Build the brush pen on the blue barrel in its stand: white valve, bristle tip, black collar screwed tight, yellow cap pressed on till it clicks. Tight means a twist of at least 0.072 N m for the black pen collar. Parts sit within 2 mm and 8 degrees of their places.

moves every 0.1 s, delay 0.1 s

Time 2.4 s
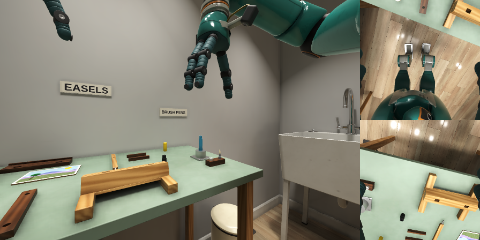C501 R521485321500600499431500428126t500425646i512574647m488574647e591451330 L442465290500600500569500573126t500575645i512426647m488426647e413423223

hold
B504499500
B515495500
B529491501
B542487501
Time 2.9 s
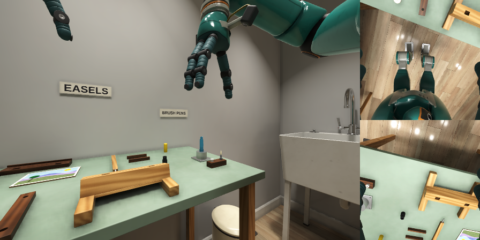C500 R516484324500600500431500427126t500425646i512574647m488574647e585450334 L437463292500600501569499573126t500575645i512426647m488426647e408422226

B551484501
B555482501
B555482502
B550484502
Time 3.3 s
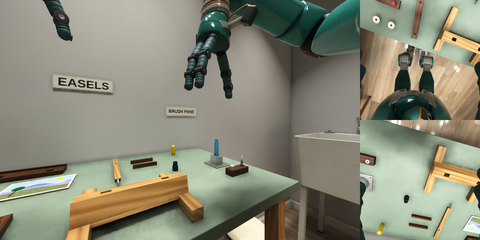C500 R517484327500600499430500429126t500425646i512574647m488574647e587450334 L438463297500600500570500572126t500575645i512426647m488426647e408422230

B543487501
B532490500
B518494500
hold
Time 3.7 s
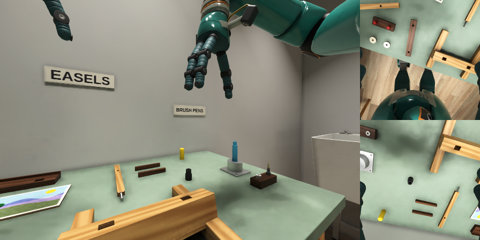C501 R519483322501600499431500428126t500425646i512574647m488574647e589449329 L440463291500600500569500572126t500575645i512426647m488426647e411421223

hold
hold
hold
hold
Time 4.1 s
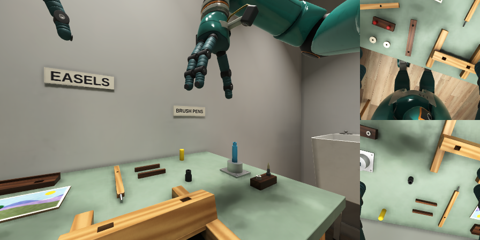C500 R520483320500600499431500428126t500425646i512574647m488574647e589449329 L441463289500600501569500572126t500575645i512426647m488426647e411421222

hold
hold
hold
hold
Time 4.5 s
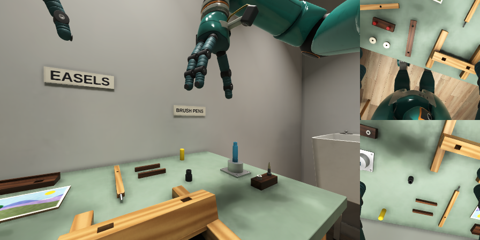C500 R520483320500600499431500428126t500425646i512574647m488574647e589449328 L441463289500600500569500572126t500575645i512426647m488426647e411421222

hold
hold
hold
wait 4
R505505502500499500500t500503500i500497500m500497500
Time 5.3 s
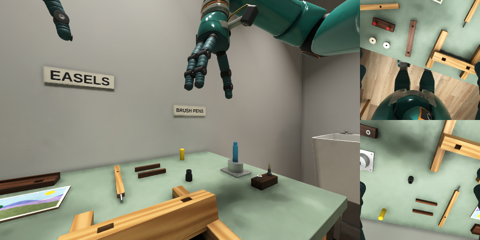C500 R520483320500600499431500428126t500425646i512574647m488574647e589449328 L441463289500600500569500572126t500575645i512426647m488426647e411421222

R511512506500497500500t500512500i500489500m500489500
R520522510500491500500i500488500m500488500
R527530514500485500500t500510499i500489499m500489499
R531535516500479500500t500507499i500490499m500490499
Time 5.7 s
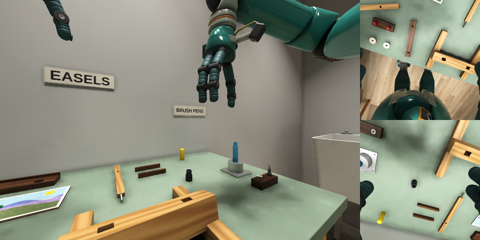C500 R528492324500600499441500420107t500437646i512561647m488561647e599455324 L441463289500600500569500572126t500575645i512426647m488426647e412421222

R531536516500475500500t500506500i500489500m500489500
R531537515501474500500t500506500i500488500m500488500
R530538515501474500500t500506500i500487498m500487498e528519474
R529540514501474499500t500508500i500488493m500488493
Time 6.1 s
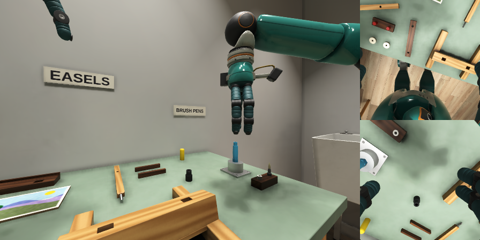C500 R541508330500600499474499403085t500445646i512547646m488547646e612465314 L441463289500600500569500572126t500575645i512426647m488426647e411421222

R527541513501475499500t500508500i500487487m500487487
R520539510501481500500t500509499i500488487m500488487
R513536507500489500500t500509495i500489491m500489491
R506527503500495500500t500509492i500490496m500490496
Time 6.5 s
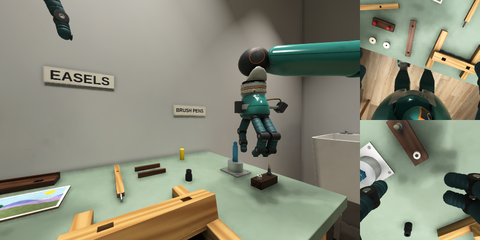C500 R550525335500600500502500400058t500455644i512530632m488530632e618471306 L441463289500600501569500572126t500575645i512426647m488426647e411421222

R502517501t500510488i500491498m500491498
Rt500512488i500487499m500487499
R500502500t500510492i500495500m500495500
R500500500t500507496i500495500m500495500
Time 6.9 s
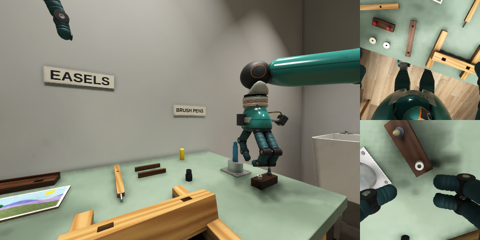C500 R551530335500600500503500400032t500470630i512519631m488519631e619471305 L441463289500600500569500572126t500575645i512426647m488426647e411421222

Rt500505499i500496500m500496500
Rt500505500
Rt500508500
Ri500499500m500499500
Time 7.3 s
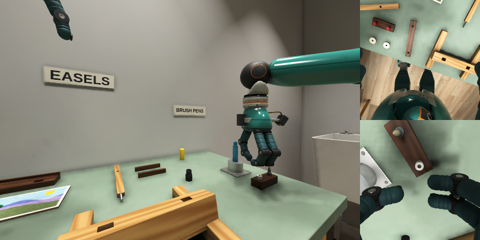C500 R551530335500600500503500400022t500476629i512515631m488515631e619471305 L441463289500600500569500572126t500575645i512426647m488426647e411421222

Rt500506500
Rt500505500
R501504500t500501499i500499499m500499499
R503510500t500503498i500497498m500497498
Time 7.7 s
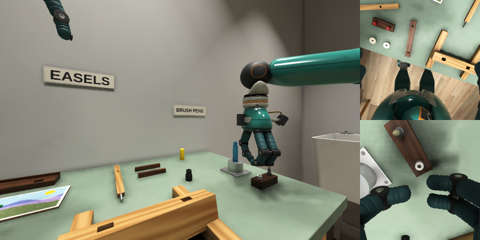C500 R551530335500600500503500400015t500483629i512515630m488515630e619471305 L441463289500600500569500572126t500575645i512426647m488426647e411421222

R504517500t500501500i500501500m500501500
R505521500i500501501m500501501e503499496
R504519500
R502513500
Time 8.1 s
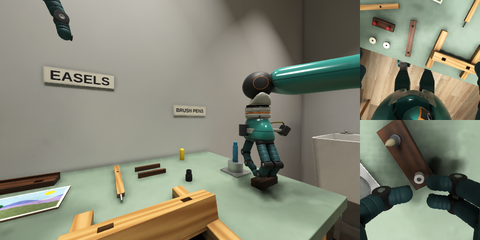C500 R553538335500600500503500400015t500483629i512515630m488515630e620472304 L441463289500600501569500572126t500575645i512426647m488426647e412421222

R500508500
hold
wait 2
Rt500505500i500495500m500495500
hold
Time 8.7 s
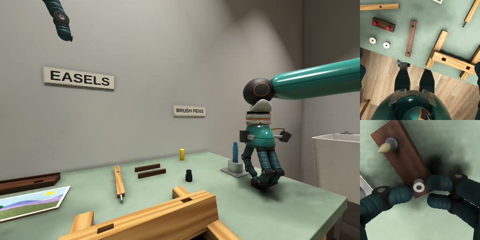C500 R553541335500600500503500400014t500484629i512515631m488515631e620472304 L441463289500600500569500572126t500575645i512426647m488426647e411421222

Rt500505500i500495500m500495500
Rt500504500i500495500m500495500
Rt500498500i500500499m500495500
Rm500495500
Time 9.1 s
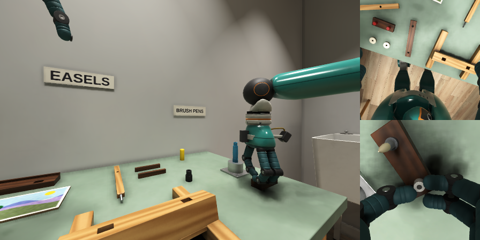C500 R553540335500600500503500400005t500488630i512511631m488509631e620472304 L441463289500600500569500572126t500575645i512426647m488426647e411421222

Rt500501499i500498499m500500499
Rt500504498i500497499m500500498
R500498500m500501499
R500495500i500497499
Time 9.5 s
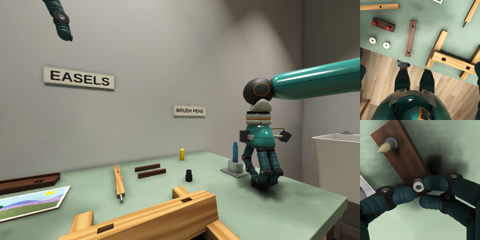C500 R553540335500600500503500400004t500488629i512511631m488506629e620472304 L441463289500600500569500572126t500575645i512426647m488426647e411421222

R500491500t500502499
R500487500i500496498
R500479501
R499469502
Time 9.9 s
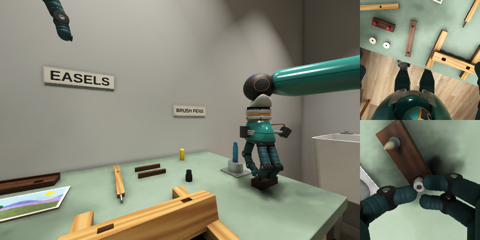C500 R553536335500600500503500400004t500488629i512511631m488507629e620472304 L441463289500600500569500572126t500575645i512426647m488426647e411421222

R498461507
R496458515
R493461525
R490469533
